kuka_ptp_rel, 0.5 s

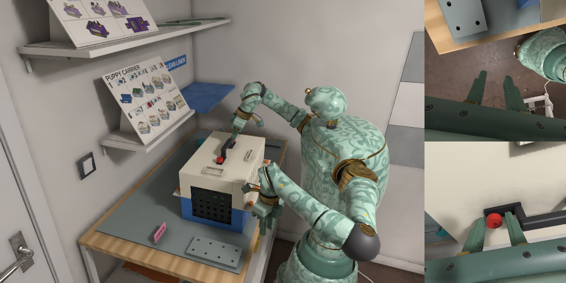R joints 130 30 -89 107 -124 126 53, 472 -122 1156, 33 -13 -94, 36 93 0, 35. L joints 107 69 -83 126 143 -124 52, 398 302 1019, 0 2 -100, -76 -65 -1, 30. Torso joints 276. Base. Camera 598 1039 1728, -2 -89 -45, -100 3 -1

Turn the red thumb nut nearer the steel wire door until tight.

R: PTP_REL {A1 -0.26, A2 1.13, A3 0.13, A4 -0.22, A5 2.62, A6 -2.53, A7 -9.45}
R: GRIP(33.7)
